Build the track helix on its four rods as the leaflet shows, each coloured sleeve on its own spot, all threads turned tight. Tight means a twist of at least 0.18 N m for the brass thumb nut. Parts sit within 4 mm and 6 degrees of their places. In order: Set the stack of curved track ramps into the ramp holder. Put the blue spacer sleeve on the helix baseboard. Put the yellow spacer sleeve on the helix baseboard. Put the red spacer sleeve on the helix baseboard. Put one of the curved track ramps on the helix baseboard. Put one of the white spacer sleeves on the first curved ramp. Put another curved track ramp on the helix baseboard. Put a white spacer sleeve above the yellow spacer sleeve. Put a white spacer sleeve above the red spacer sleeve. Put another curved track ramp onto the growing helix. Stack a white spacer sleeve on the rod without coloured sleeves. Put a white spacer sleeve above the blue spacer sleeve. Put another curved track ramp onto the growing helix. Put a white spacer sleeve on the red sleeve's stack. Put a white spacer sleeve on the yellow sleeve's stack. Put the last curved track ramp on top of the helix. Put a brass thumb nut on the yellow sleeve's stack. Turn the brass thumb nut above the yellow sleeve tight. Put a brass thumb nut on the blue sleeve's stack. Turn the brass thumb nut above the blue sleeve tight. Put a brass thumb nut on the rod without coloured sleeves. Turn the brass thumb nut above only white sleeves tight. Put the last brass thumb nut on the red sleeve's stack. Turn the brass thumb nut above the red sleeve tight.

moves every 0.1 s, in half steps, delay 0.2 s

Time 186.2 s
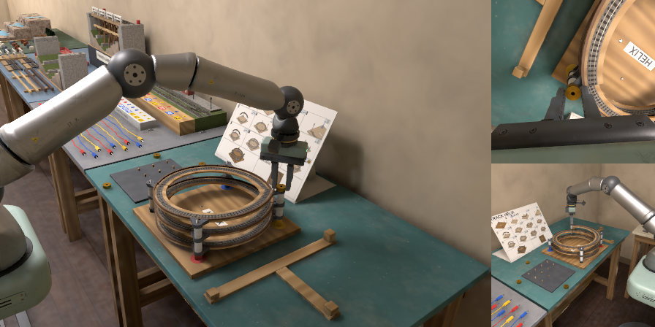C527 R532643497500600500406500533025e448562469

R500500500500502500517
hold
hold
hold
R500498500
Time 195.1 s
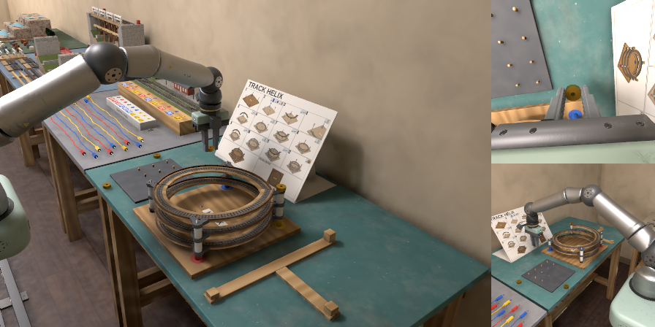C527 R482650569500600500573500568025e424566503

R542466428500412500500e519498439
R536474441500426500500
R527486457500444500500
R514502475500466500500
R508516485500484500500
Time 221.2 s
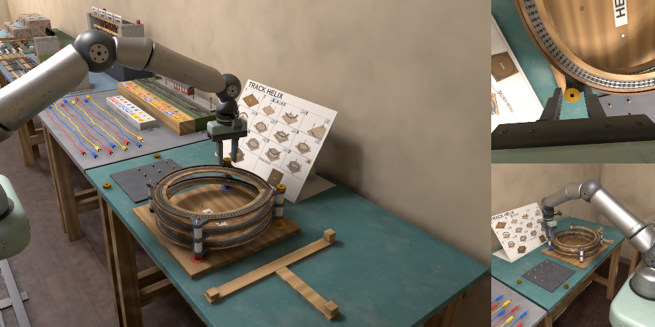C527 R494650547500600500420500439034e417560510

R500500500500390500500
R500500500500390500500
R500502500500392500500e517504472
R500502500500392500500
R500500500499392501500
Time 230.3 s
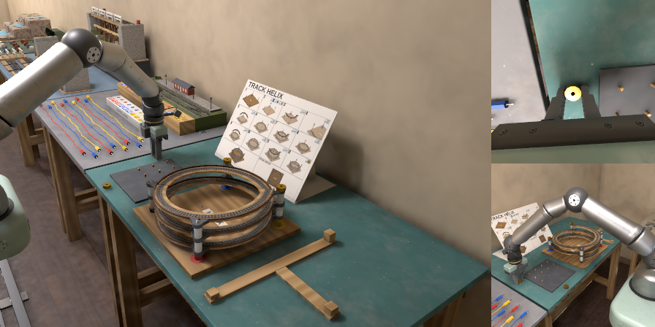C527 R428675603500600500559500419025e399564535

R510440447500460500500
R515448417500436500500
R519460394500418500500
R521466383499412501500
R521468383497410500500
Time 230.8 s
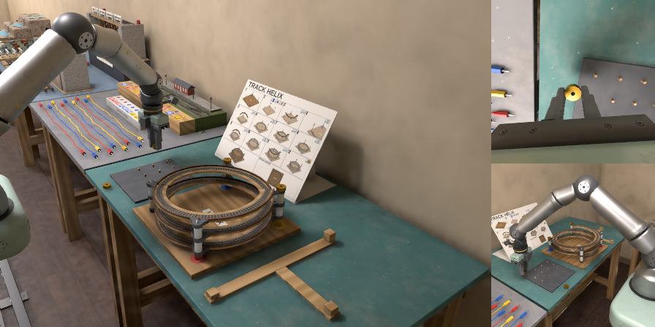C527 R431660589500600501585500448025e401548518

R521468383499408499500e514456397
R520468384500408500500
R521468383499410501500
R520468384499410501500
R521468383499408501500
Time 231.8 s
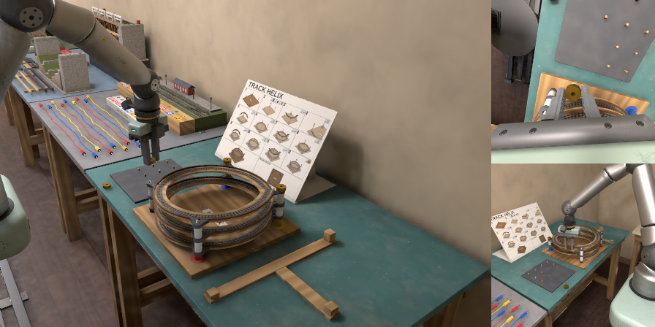C527 R441642524500600500538499592025e397529463

R509504454499464499500
R504518477499482501500
R504514493
hold
hold
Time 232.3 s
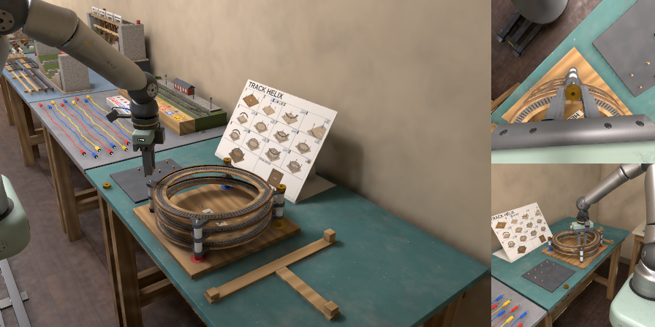C527 R444641510500600500501500600025e396530454

hold
R499512501
R499522501
R500520500
R499512501
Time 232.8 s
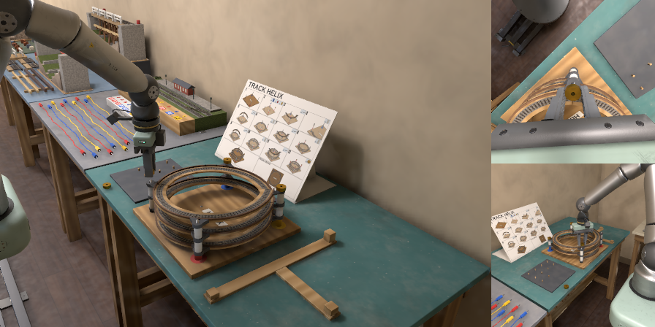C527 R444643510500600500501500600025e396530455

R499510501
R500510500
R501508499
hold
hold
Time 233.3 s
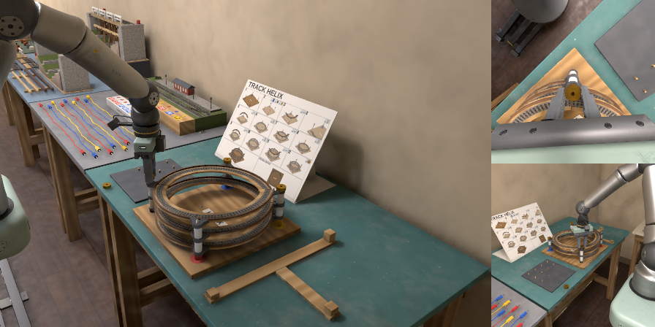C527 R444646510500600500501500600025e399531455

R501498499
R501488499
R500478500
R499476501
R500486500
hold
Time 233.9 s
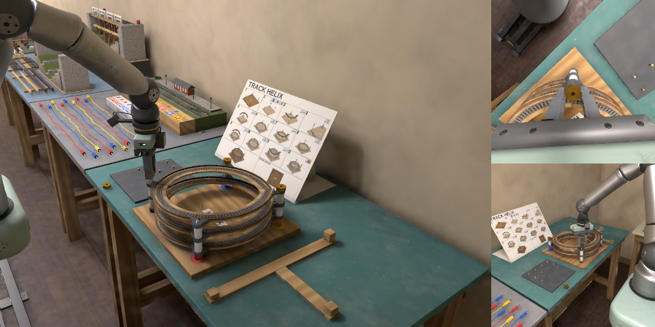C527 R444642510500600500501500600025e396530455

hold
hold
R500510500
R501520501
R501520501
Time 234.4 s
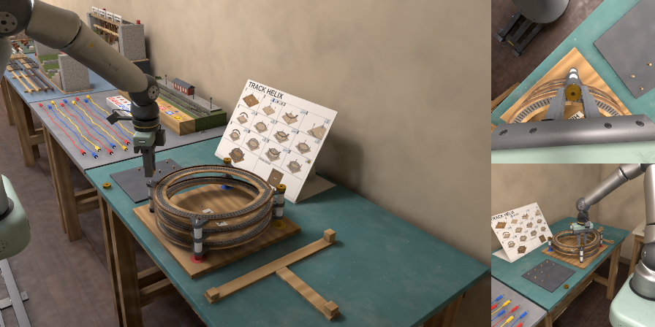C527 R444643510500600500501500600025e396530455

R499514501
R499510499
R500508500
R500506500
hold
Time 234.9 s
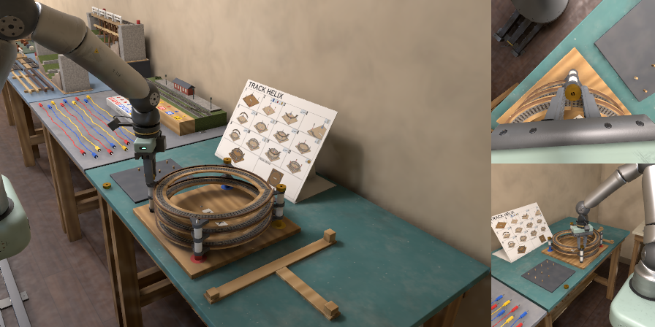C527 R444646510500600500501500600025e399531455

hold
R499502499500544500500
R499502499500592500500
R499502499500608500500
R499502499500610500500
R499502499499610499500
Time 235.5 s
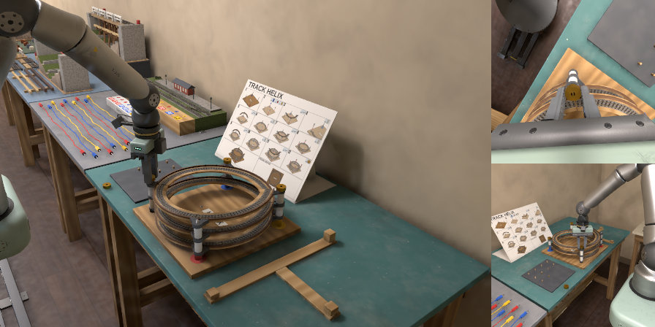C527 R444647510500600500544500590024e396529461

R499502499499610499500
R499502499500610500500e486492525
R499502499500610500500
R499502499500608500500
R499502499500608500500
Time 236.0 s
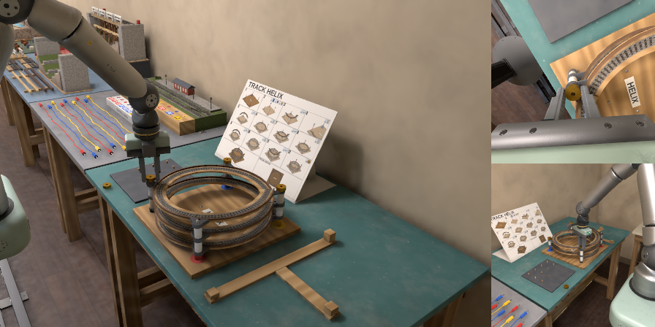C527 R444647510500600500600500507024e392526470

R497502500500608500500
R497502500500610500500
R497502500500610500500
R497502500500608500500
R497502500499608501500
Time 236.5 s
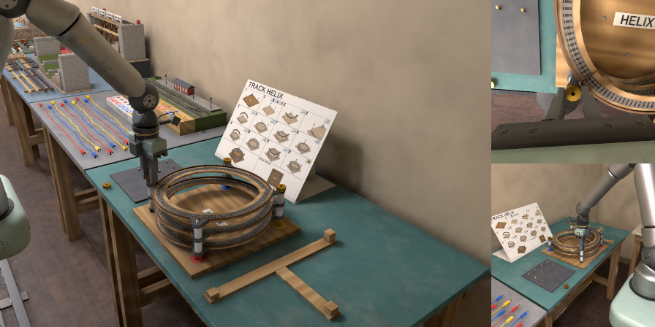C527 R443647510500600500556500417024e388525477

R497502500499608501500
R499500501500610500500e495498514
R499500501500610500500
R500500500500610500500
R500500500500608500500
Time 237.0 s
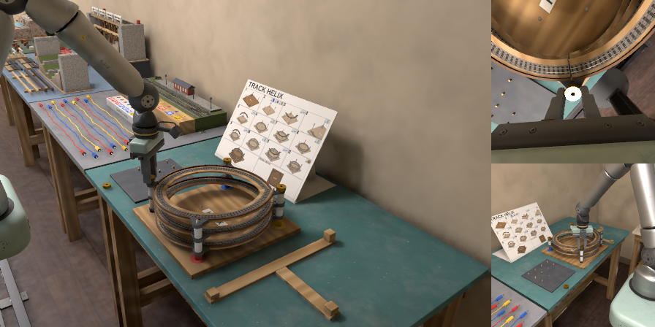C527 R443647511500600500467500406024e386524481

R500500500500608500500
R500500500500610500500
R500500500500610500500
R500500500500608500500
R500500500500608500500
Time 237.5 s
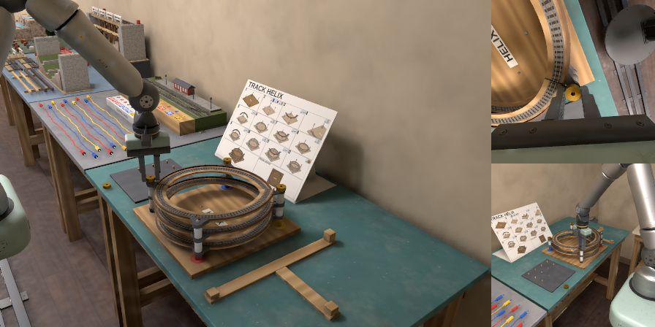C527 R444647511500600501402500481024e384524487

R500500500500604500500
R500500500500576500500e496502507
R499500499500542500510
R499500499500520500509
R499500501500498500500
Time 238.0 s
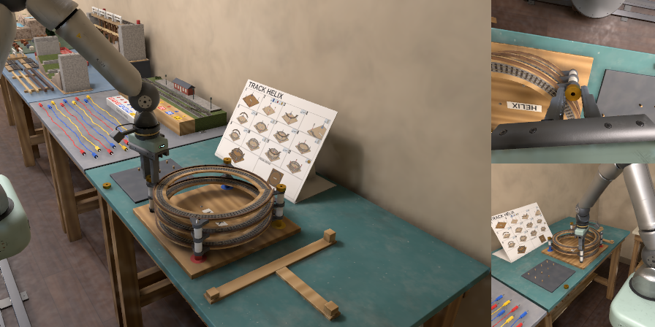C527 R444647511500600500426500568024e382524492

R501500501500454500500
R501500499500412500500
R500500500500394500500
R500500500500390500500
R500500500500390500500
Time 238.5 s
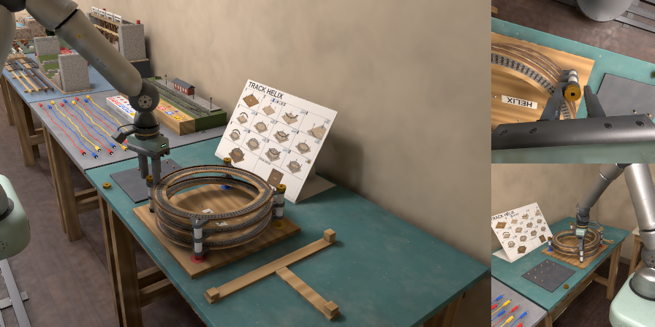C527 R444647510500600500407500537033e383524489

R500500500500392500500
R500500500500392500500
R500500500500390500500
R499500499500390500500
R499500499499392501500
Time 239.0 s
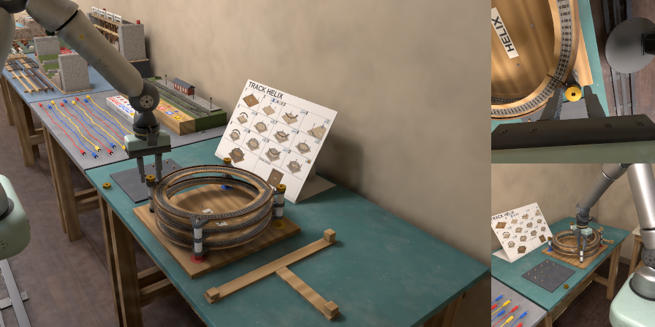C527 R444647511500600500421500438033e385524484

R500500500499392501500e513502474
R500500500500392500500
R501500499501392501500
R499500501501390501500
R500500500500390500500
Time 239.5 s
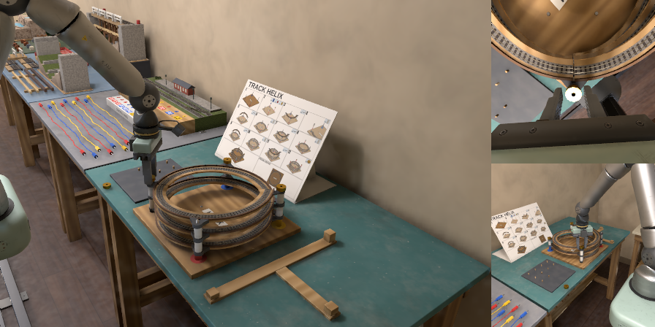C527 R444647510500600500513500401033e388525478

R500498500500392500500
R500500500500392500500
R500500500500392500500
R500500500500392500500
R500500500500392500500e516508466
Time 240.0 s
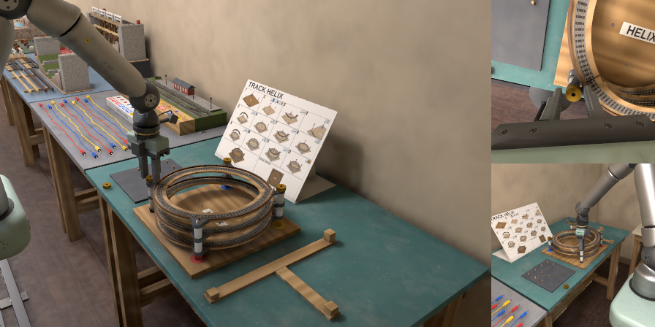C527 R444647510500600500592500462033e391526472

R500500500500390500500
R501500499500390500500
R500500500500392500500
R499500499501396501500
R500500500501420501500
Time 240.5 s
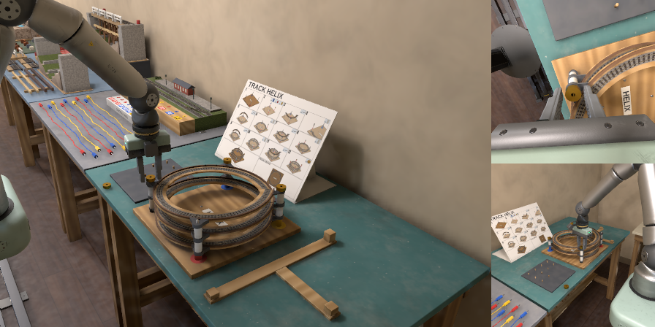C527 R444647510500600499585500552033e394527465

R501500501500450500466
R500500500500476500500
hold
hold
hold
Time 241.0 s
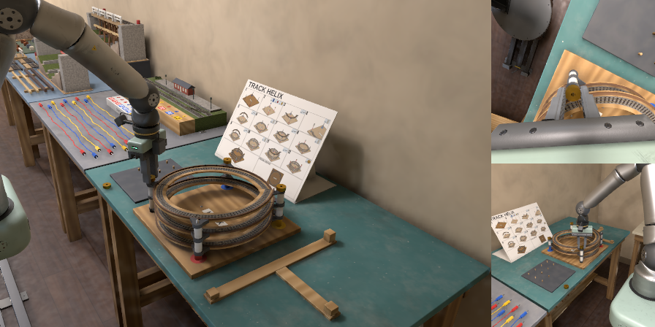C527 R444647510500600500537500593023e397530459

hold
R500500500500546500500
R500500500500592500500
R500500500500608500500
R500500500500610500500
R500500500500610500500
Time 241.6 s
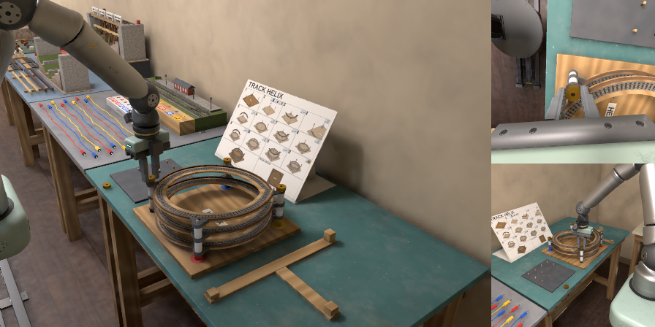C527 R444647510500600500574500567023e395528463

R499500499499608499500
R499500499499608499500e489494522
R499500499500608500500
R499500499500608500500
R499500499500610500500
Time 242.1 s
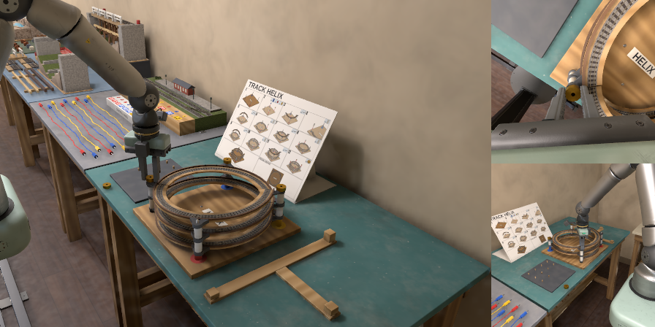C527 R444647510500600500595500470023e391526471

R499500499500610500500
R499500499500608500500
R497500500500608500500
R497502500499610501500
R497502500499610501500
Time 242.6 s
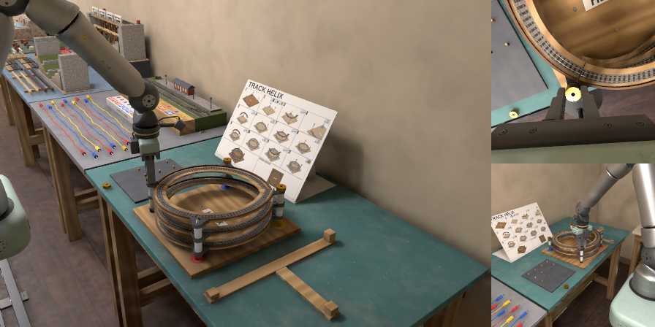C527 R444647510500600500512500401023e387524479

R497502500500608500500
R497502500500608500500
R497502500500608500500
R497502500500608500500e495500514
R497502500500610500500
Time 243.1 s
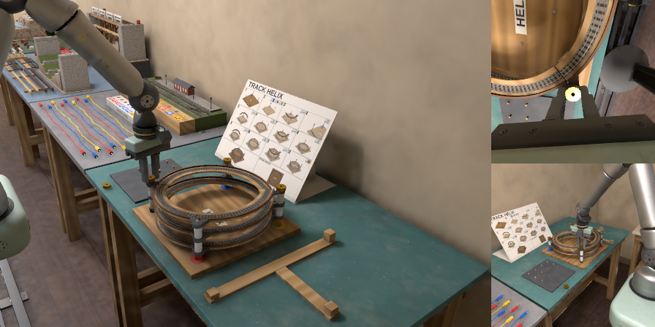C527 R444647510500600500420500440023e385524485

R499502501501610501500
R499502501500608500500
R499502501500608500500
R499502501500604500500
R499502501500580500500
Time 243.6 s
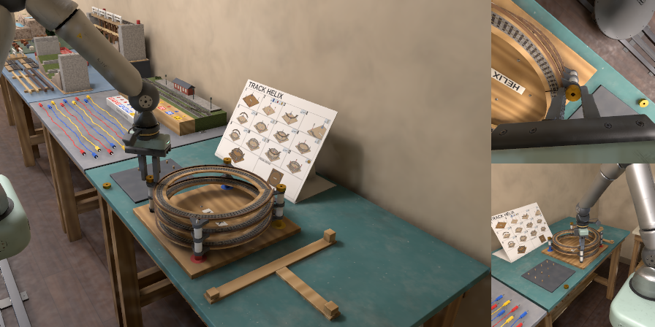C527 R444647510500600500404500529023e383524489

R499502501500550500511
R499502501500524500500
hold
hold
R501500499500492500500
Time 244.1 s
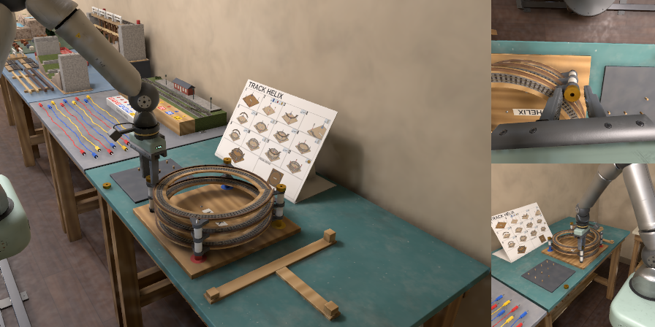C527 R443647511500600500432500574034e382524493

R500500500500454500500
R500500500500412500500
R500500497500394500500
R500500500500392500500e511500472
R500498500500392500500
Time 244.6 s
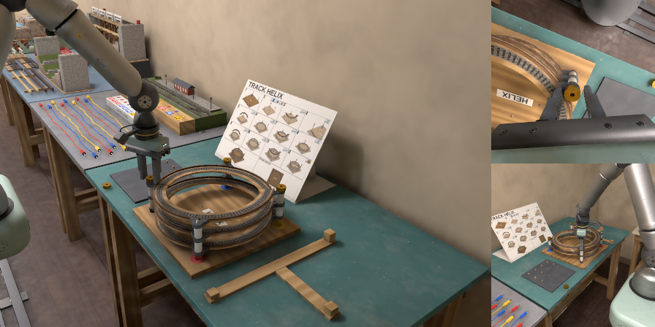C527 R443647510500600500404500527034e383524490

R501498499500392500500
R500500500501390501500
R500500500501392501500
R500500500500392500500
R499500501500390500500
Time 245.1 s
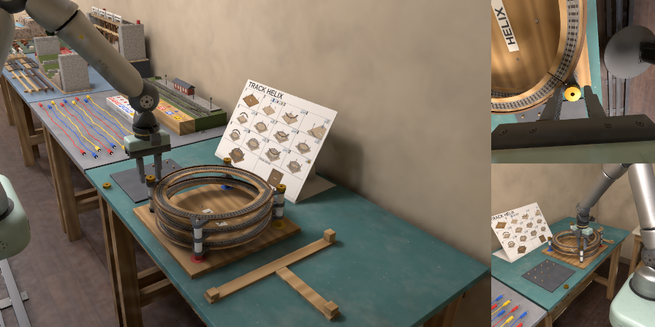C527 R443647510500600500421500438034e385524485

R500500500500390500500
R501500499500392500500
R500502500500392500500
R500502500500392500500e513504474
R500500500500392500500
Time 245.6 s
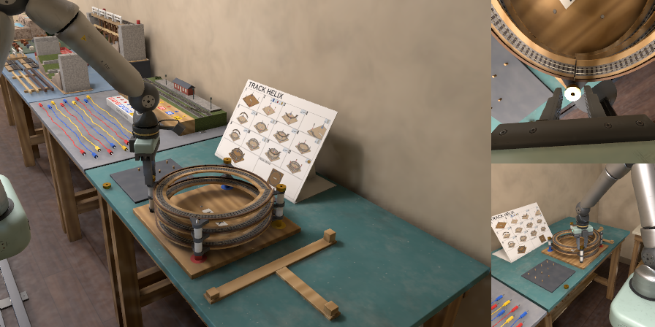C527 R444647510500600500524500403034e388524479

R500498500500392500500
R499500501500390500500
R500500500500390500500
R500500500500392500500
R500500500500392500500
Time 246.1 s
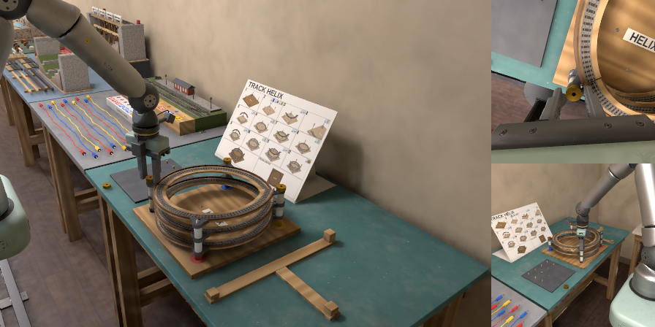C527 R443647510500600500592500462034e390525473

R500500500500390500500e516510466
R500500500500390500500
R501500499500392500500
R500500500500392500500
R500502500500392500500
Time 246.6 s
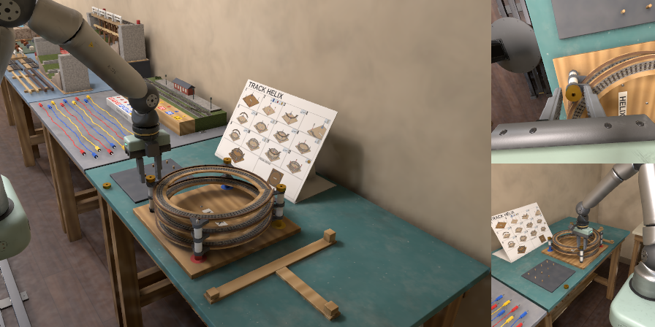C527 R444647510500600500573500569034e395528464

R500500500500396500500
R500500500500422500500e518516468
R500500500500454500500
R500500500501478501500
hold
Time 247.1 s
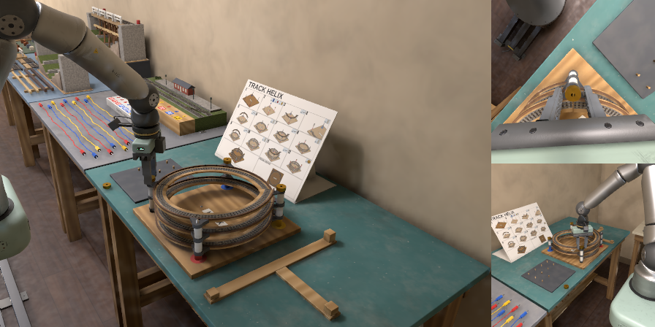C527 R444647510500600500504500600034e398531456

hold
R500502500500502500466
hold
R500500500
hold
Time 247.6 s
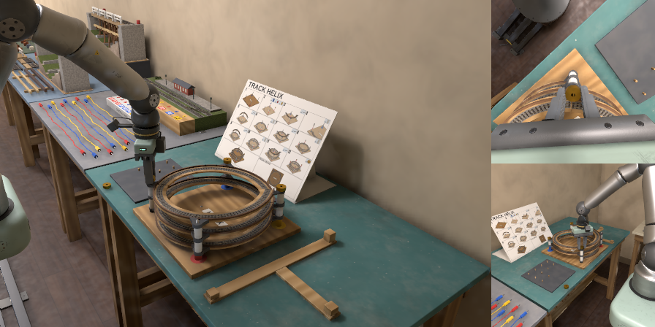C527 R444647510500600500498500600023e399532455

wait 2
R500500500500546500500
R500500500500592500500
R500500500499608499500
R500500500499608499500
R500500500500608500500
R500500500500610500500
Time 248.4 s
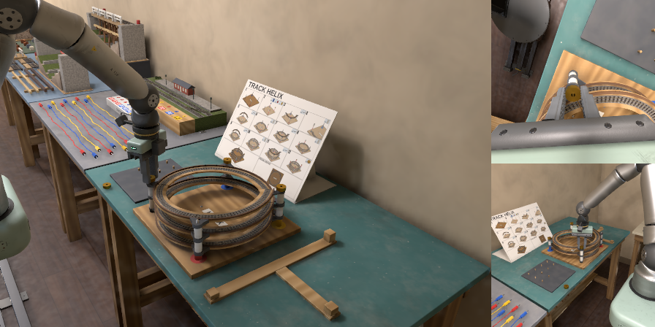C527 R444647510500600500551500586023e396529461

R499500499500610500500
R499500499499608501500
R499500499499608501500
R499500499499608501500
R499500499500610500500e493496520
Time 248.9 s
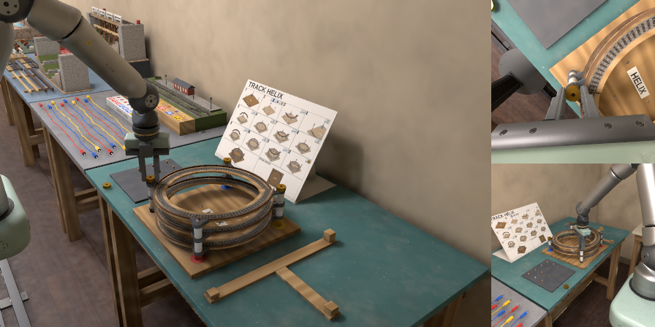C527 R444647511500600500599500489023e391526472

R499500499500610500500
R499500499499608501500
R499502499499608501500
R497502500500608500500
R497502500500610500500
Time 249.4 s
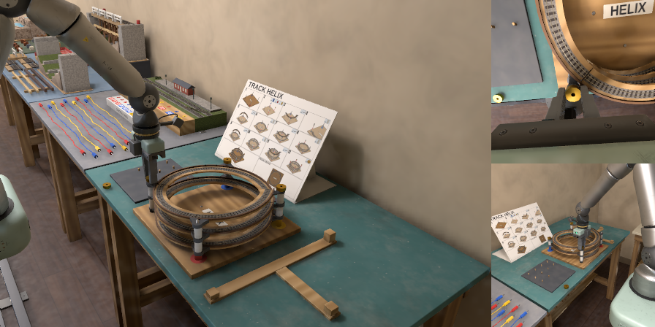C527 R444647510500600500549500413023e389525477

R497502500500610500500
R497502500500608500500
R497502500500608500500
R497502500500608500500
R497502500501608501500e495502512
